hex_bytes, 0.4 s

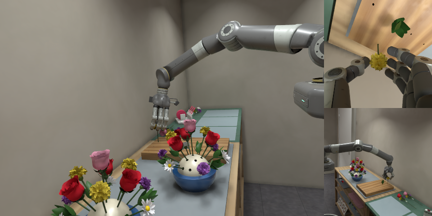R -53 288 1193, -25 97 -9, 18 -4 -98, 40, tips 0 -31 175, 30 29 177, 0 32 178, -30 30 177. Base. Camera 426, -1 16 99, 100 9 0

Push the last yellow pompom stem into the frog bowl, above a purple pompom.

7C680A727800800800D8F8008167FD8007D18038007B87F88007CC801800800800
